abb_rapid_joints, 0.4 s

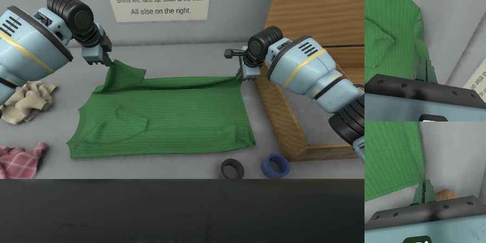R joints 85 27 -64 63 54 -73 119, 681 -235 82, 35 3 -94, 93 6 35, 5. L joints 89 34 -60 77 56 -87 -51, 653 266 174, 35 2 -94, 94 6 35, 2. Torso joints 461. Base. Head 0 57. Camera 149 0 564, 54 0 -84, 0 -100 0
T_ROB_R: MoveAbsJ [84.6,26.5,-63.9,63.1,54.4,-73.5,118.5], vmax, fine, tool0;
T_ROB_R: g_MoveTo 5.1;
T_ROB_L: MoveAbsJ [88.8,34.1,-59.7,77.4,55.7,-87.3,-51.4], vmax, fine, tool0;
T_ROB_L: g_MoveTo 1.6;
Set_torso [460.9];
Set_base [0.0,0.0,0.0];
Set_head [0.0,57.2];

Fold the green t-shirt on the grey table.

T_ROB_R: MoveAbsJ [82.2,24.7,-64.7,58.7,54.6,-71.0,116.8], vmax, fine, tool0;
T_ROB_R: g_MoveTo 6.7;
T_ROB_L: MoveAbsJ [86.3,33.1,-60.9,74.7,55.4,-85.0,-52.3], vmax, fine, tool0;
T_ROB_L: g_MoveTo 0.0;
Set_torso [474.1];
Set_base [0.1,0.1,0.0];
